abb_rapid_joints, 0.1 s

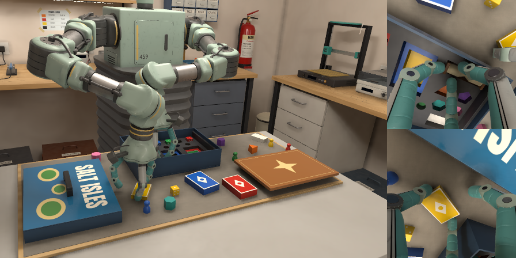R joints 85 40 -103 84 -123 96 26, 533 -284 28, -8 -10 -99, -98 17 6, 67, tips 0 -43 147, 33 19 146, -37 24 146. L joints 80 -12 -96 80 -144 105 20, 457 -162 55, 21 2 -98, 74 -65 14, 24, tips 0 20 147, 17 -11 147, -17 -10 146. Torso joints 407. Base. Camera 1250 -614 501, -76 54 -36, 56 82 6
T_ROB_R: MoveAbsJ [84.6,39.7,-102.9,84.3,-122.9,96.1,26.4], vmax, fine, tool0;
T_ROB_R: g_MoveTo 67.3;
T_ROB_R: Set_thumb [0.0,-42.7,146.6];
T_ROB_R: Set_index [33.3,19.0,145.6];
T_ROB_R: Set_middle [-37.2,23.5,146.4];
T_ROB_L: MoveAbsJ [80.2,-11.9,-95.8,80.1,-144.4,105.0,20.0], vmax, fine, tool0;
T_ROB_L: g_MoveTo 24.2;
T_ROB_L: Set_thumb [0.0,20.4,146.9];
T_ROB_L: Set_index [17.4,-10.7,146.5];
T_ROB_L: Set_middle [-17.0,-9.6,146.2];
Set_torso [407.3];
Set_base [0.0,0.0,0.0];

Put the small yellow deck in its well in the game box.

T_ROB_R: MoveAbsJ [88.4,40.3,-103.2,86.8,-122.2,99.5,25.3], vmax, fine, tool0;
T_ROB_R: g_MoveTo 51.4;
T_ROB_R: Set_thumb [0.0,-37.7,145.9];
T_ROB_R: Set_index [32.2,18.2,145.6];
T_ROB_R: Set_middle [-32.3,17.4,145.4];
T_ROB_L: MoveAbsJ [81.8,-11.5,-95.1,81.5,-143.6,106.2,20.0], vmax, fine, tool0;
T_ROB_L: g_MoveTo 24.4;
T_ROB_L: Set_thumb [0.0,20.3,146.9];
T_ROB_L: Set_index [17.7,-9.7,146.5];
T_ROB_L: Set_middle [-17.1,-10.6,146.2];
Set_base [-0.1,-0.2,0.0];
